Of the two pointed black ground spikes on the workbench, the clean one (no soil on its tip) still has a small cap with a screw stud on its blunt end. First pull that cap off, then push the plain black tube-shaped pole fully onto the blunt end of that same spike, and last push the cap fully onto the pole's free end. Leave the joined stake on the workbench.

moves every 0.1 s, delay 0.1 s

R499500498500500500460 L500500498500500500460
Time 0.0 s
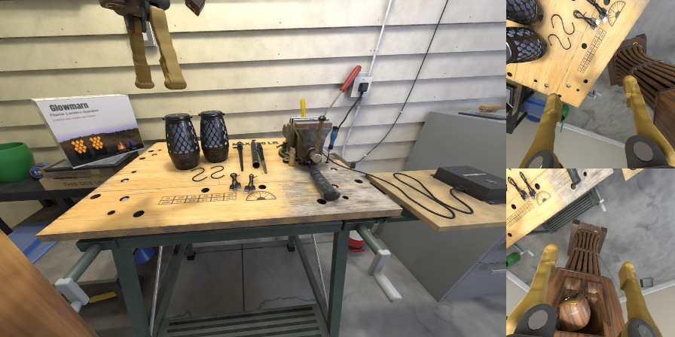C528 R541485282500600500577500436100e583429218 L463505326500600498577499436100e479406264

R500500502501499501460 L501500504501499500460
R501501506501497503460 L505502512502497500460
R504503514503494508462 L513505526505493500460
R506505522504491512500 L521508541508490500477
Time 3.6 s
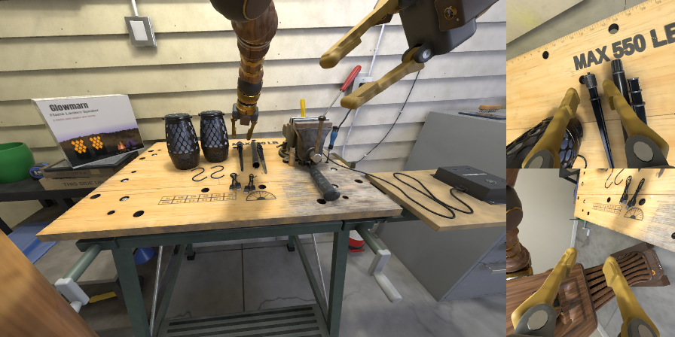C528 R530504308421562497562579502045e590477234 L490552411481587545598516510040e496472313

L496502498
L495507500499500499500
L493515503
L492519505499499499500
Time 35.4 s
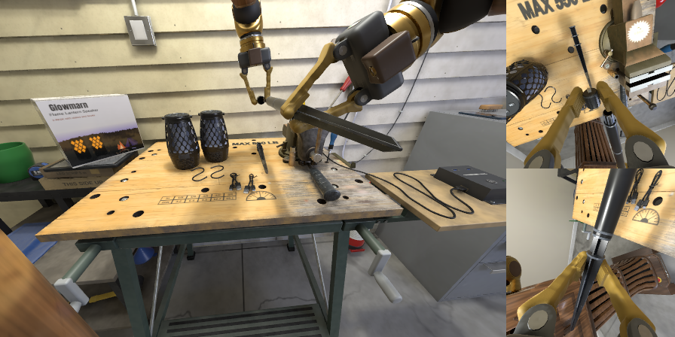C528 R515516308421561498561579502008e586484237 L511518385517599497598483508022e486444311

L506499489
L500499493
hold
hold
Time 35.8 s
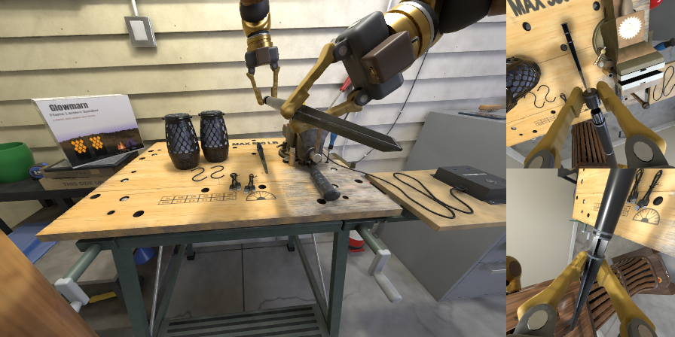C528 R515516308421561498561579502008e586484237 L513517383517598498598483508022e488442309

hold
L499500495498501500500
L499501493495501499500
L500502490490502499500
L499502488487502498500
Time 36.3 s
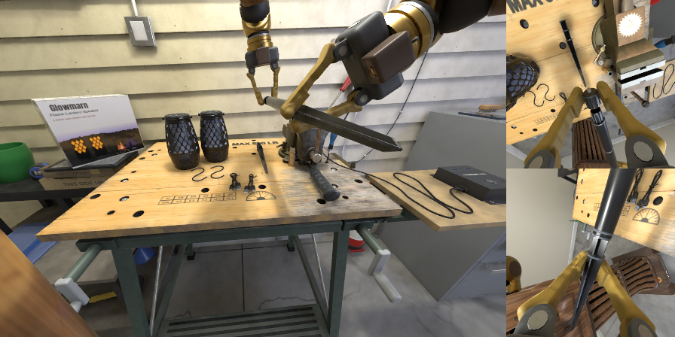C528 R515516308421561498561579502008e586484237 L514518382518598491598483508022e487444311

L499502487487503499500
L498502487490502499500
L498501488494501499500
L498500489
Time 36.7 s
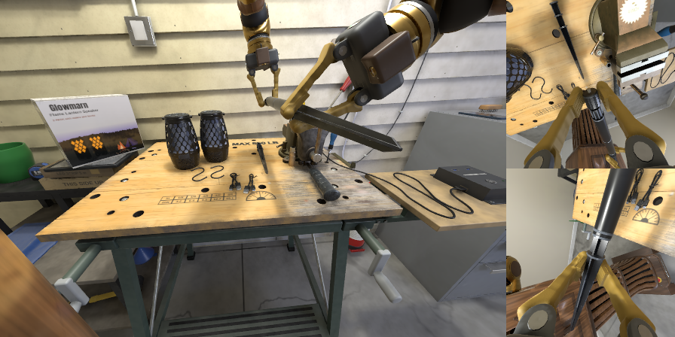C528 R515516308421561498561579502008e587484237 L514518380518596480598483507022e484449315

L498498490
L498496492500500500500
L499496494505499500500
L499496495509499501500e512503493
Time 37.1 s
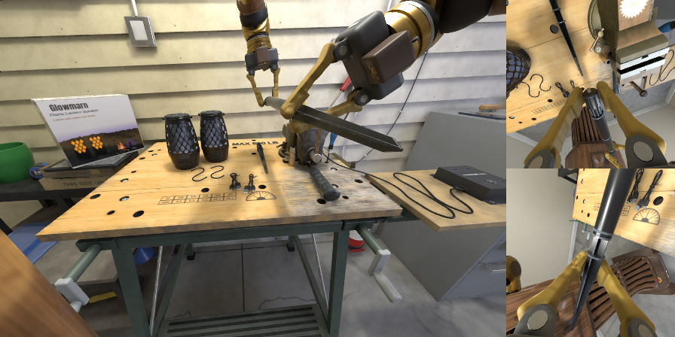C528 R515516307421561498561579503008e587484237 L514518378518597481598483508022e484447314

L499497495513498501500e517497488
L499497495513498501500
L499498493510498500500
L499498490506499500500
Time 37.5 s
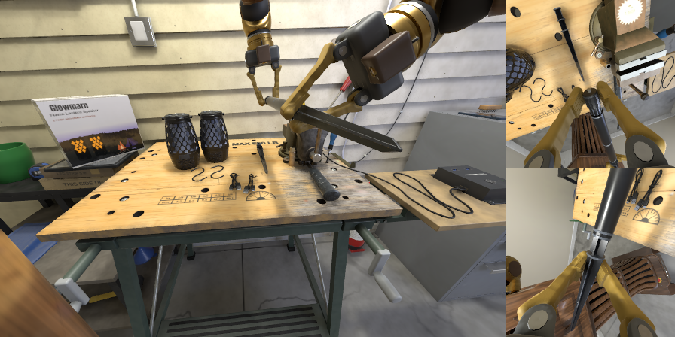C528 R515516307421561498561579502008e587484237 L514517378518598495598483508022e489440306

L499499490
hold
hold
hold
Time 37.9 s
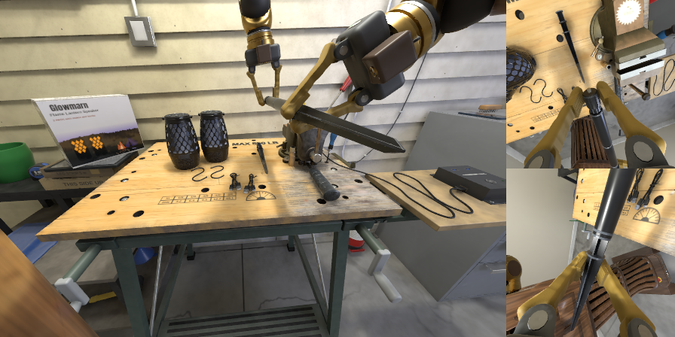C528 R515516307421561498561579502008e587484237 L514517376518598497598483507022e491438304

hold
hold
L500499491500500500500
L500499486
L501499481
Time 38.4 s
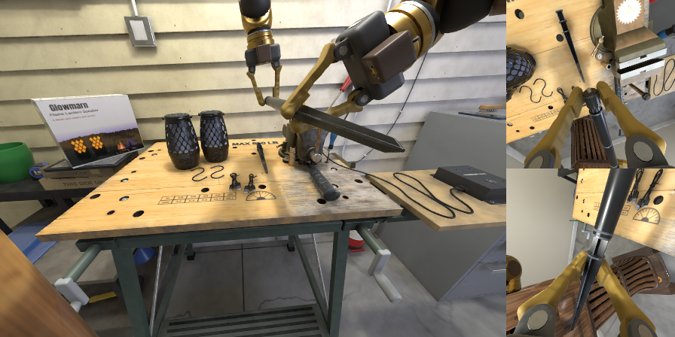C528 R515516307421561498561579502008e587484237 L514517375518598498598483508022e491437302

L501499479
L501499480
L501500480
L501500481
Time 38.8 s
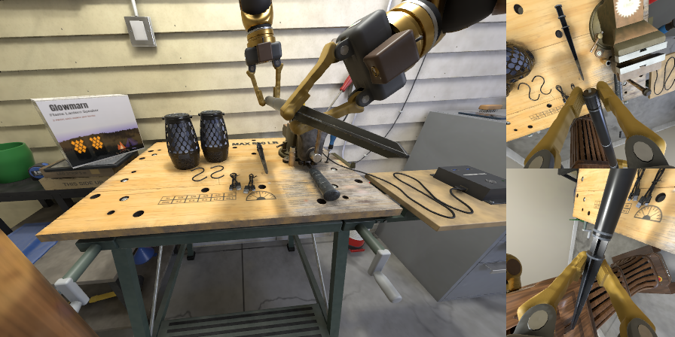C528 R514516306421561497561579503008e587484236 L514517372517598499598483508022e492434299

hold
hold
hold
hold
L501501487
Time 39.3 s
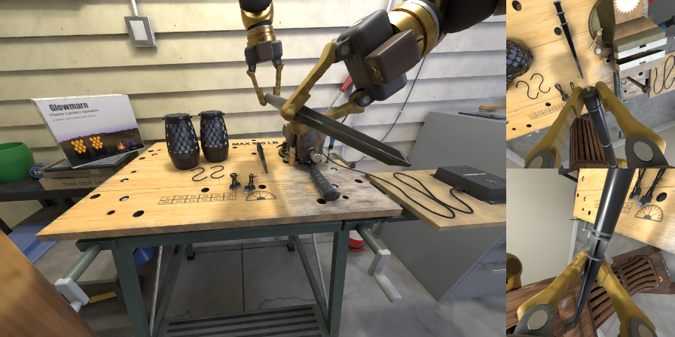C528 R514516306421561497561579503007e587485236 L514516371518598499598482508017e492433298

L501501485
L501501484
hold
hold
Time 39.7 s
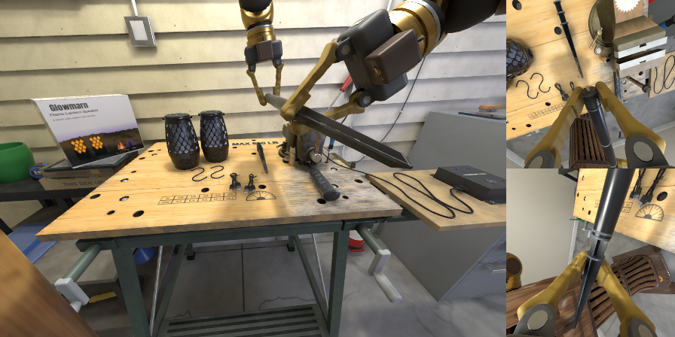C528 R514516305421561497561579503007e588485236 L514516370518598500598482508017e492432297

hold
L501501492
L501500497
L500500502
L498499504
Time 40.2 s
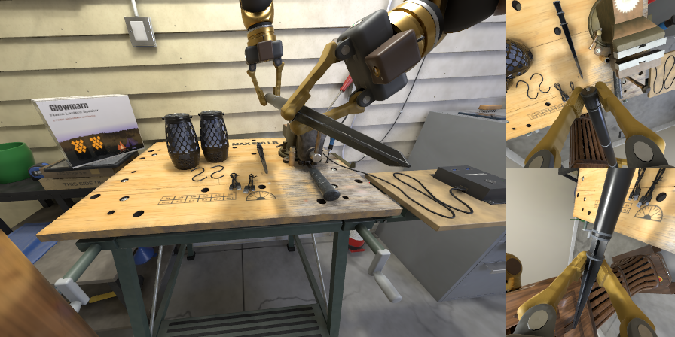C528 R515516307421561497561579503007e587484236 L514516372518598498598482508017e492433298

L497499504
L497498504
hold
hold
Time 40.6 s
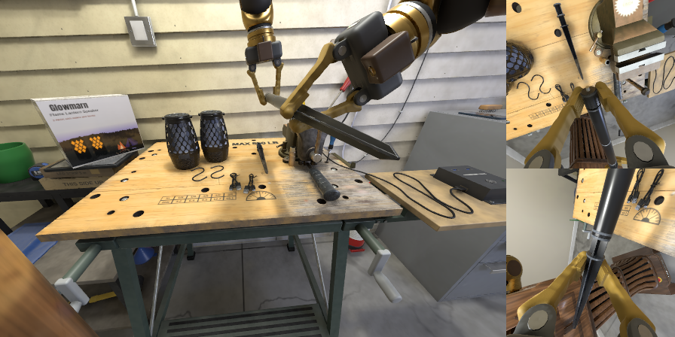C528 R515515308421561497561579503007e586484237 L514516373518598497598483508017e491435300

hold
L498499499
hold
hold
L498499500
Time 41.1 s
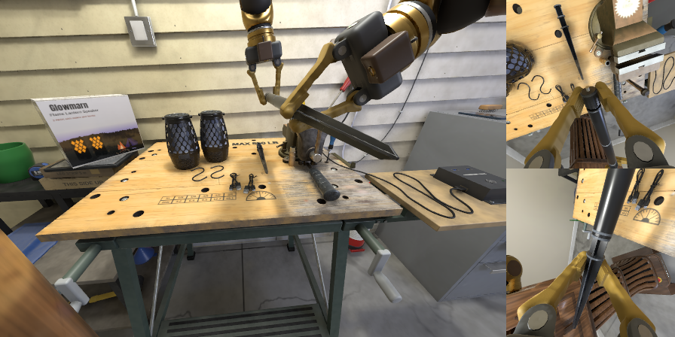C528 R515515308421561497561579503007e586484237 L514516373518598497598483508017e491435301

L498499500
L498499501
L498499502
hold
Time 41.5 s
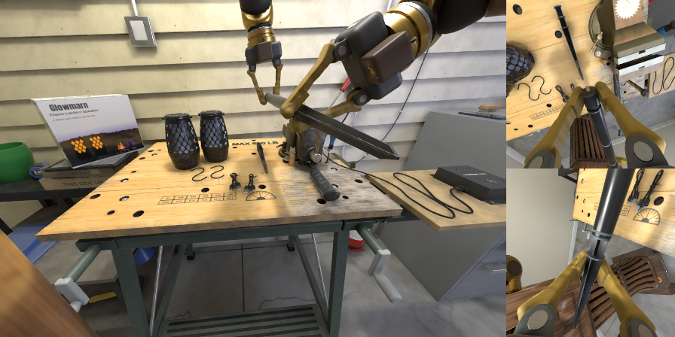C528 R515515308421561498561579503007e586484237 L514516374518598497598483508017e491435301

hold
hold
hold
L498498500500501500527
hold
